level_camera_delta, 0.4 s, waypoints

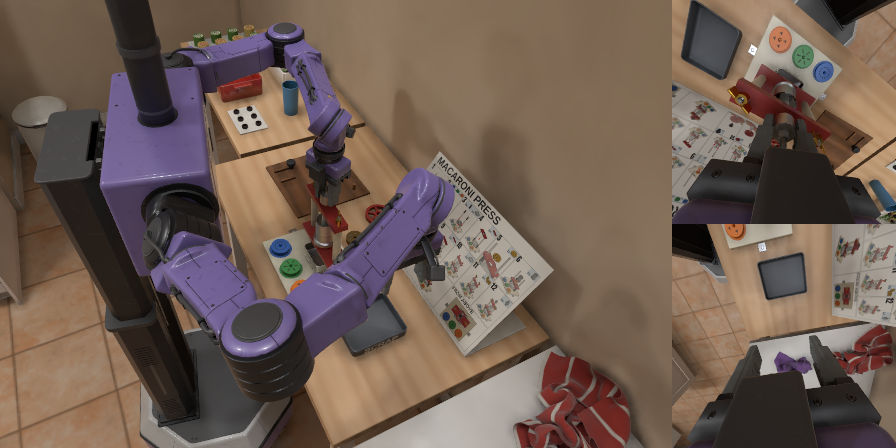R 157 717 523, -1 100 0, 90 0 44, 70. L 17 792 813, 1 100 0, -74 0 67, 31. Base. Camera 1825, 4 74 67, 100 -5 0

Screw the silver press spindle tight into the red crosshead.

R500500500 L500501500500633500470 B500500500
